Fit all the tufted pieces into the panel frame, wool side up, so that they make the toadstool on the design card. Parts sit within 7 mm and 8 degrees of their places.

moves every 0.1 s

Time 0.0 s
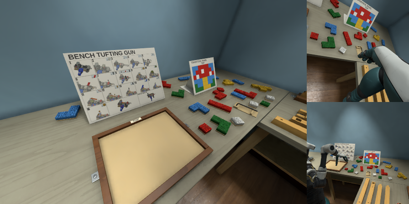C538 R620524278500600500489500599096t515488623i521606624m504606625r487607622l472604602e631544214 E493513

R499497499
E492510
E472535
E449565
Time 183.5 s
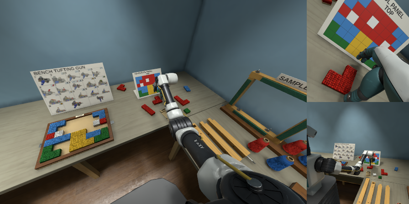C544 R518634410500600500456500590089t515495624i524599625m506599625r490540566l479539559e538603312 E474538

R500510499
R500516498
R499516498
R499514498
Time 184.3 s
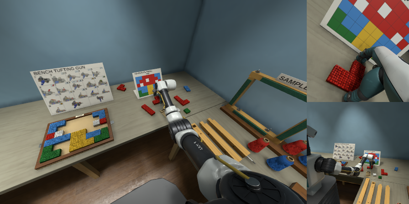C544 R518645410500600500456500590083t515498624i524596625m506596625r490540566l479539559e538606310 E474538

R500502498t500506500i500495500m500495500
Rt500505500i500495500m500495500
Rt500506500i500495500m500495500
R499498499t500504500i500499500m500499500
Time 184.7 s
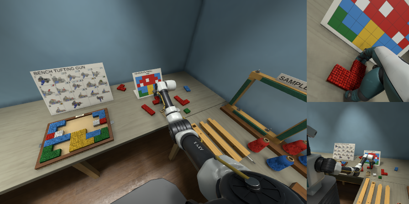C544 R518646410500600500455500590076t515501624i524592625m506592625r490540566l479539559e538606310 E474538

Rt500511501i499497501m500497500r500500498l500501499
R500497499t500517501i499494501m500494500r500500497l501500497
R500495499t501518500i499492500m500492499r500500497l501501497
R500489499i500491500r500500497
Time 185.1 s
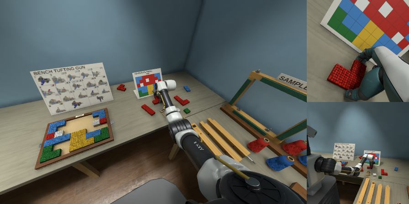C544 R518645410500600500455500590074t515504625i524592625m506593625r490540563l479540556e538606310 E474538

R499482498r500500497l501500498
R498474497500501500500r500500497l500500498
R497469496500503500500r500500497l500500498
R493472494500508500500
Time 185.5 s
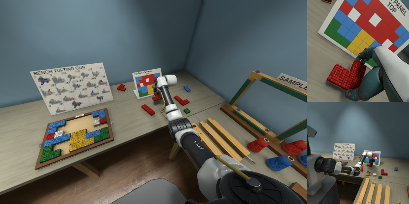C544 R517635409500600500459500591074t515503625i524592625m506592625r490540559l479540554e538605310 E474538

R488482491500513500500r500501497l500501498
R485490489500515500500
R484494489500516500500
R484497489500516500500r499501499l500501499
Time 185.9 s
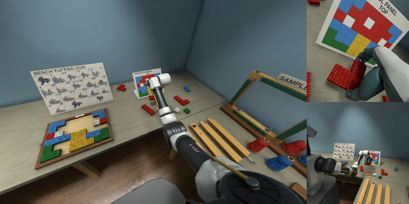C544 R511631405500600500481500598074t515503625i524592625m506592625r490541557l479541552e531608307 E474538

R484498489500516500500
R485499489500516499500
R486499490500514499500r500501499
R489499492500510500500
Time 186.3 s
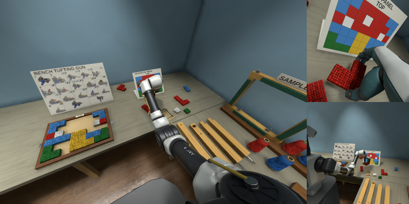C544 R505632401500600500502500600074t515503625i524592625m506592625r490542556l478542551e523610304 E474538

R493498494500507500500
R497498497500504500500
hold
R499498499
hold
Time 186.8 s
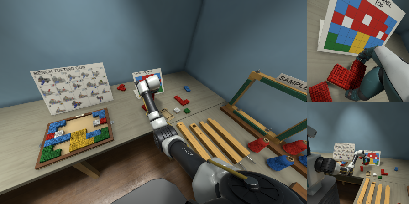C544 R504632400500600500507500600074t515503625i524592625m506592625r490542556l478542551e521610303 E474538

B500501501
B500505508
B500514520
B500525535
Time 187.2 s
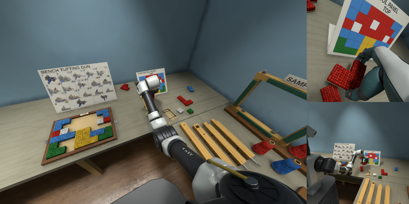C544 R503632400500600500507500600074t515503625i524592625m506592625r490542556l478542551e521610302 E474538

B499534548
R496497497 B499541558
B498547566
B498550570
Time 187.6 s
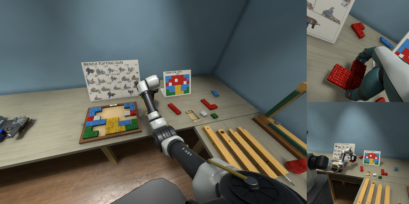C544 R503632400500600500507500600074t515503625i524592625m506592625r490542556l478542551e520610302 E474538

B497551572
B497550571
B498545566
B499540558
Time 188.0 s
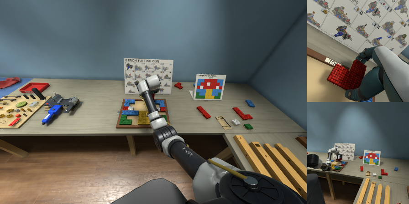C544 R504631400500600500507500600074t515503625i524592625m506592625r490542556l478542551e522610303 E474538

B499533548
B499524534
B500515521
hold
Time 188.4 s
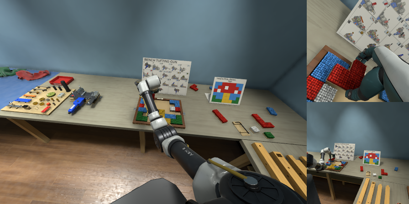C544 R505631401501600500507500600074t515503625i524592625m506592625r490542556l478542551e523610303 E474538

hold
hold
hold
hold
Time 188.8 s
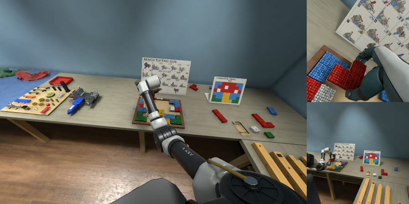C544 R504632400500600500507500600074t515503625i524592625m506592625r490542556l478542551e521610302 E474538

hold
hold
hold
hold
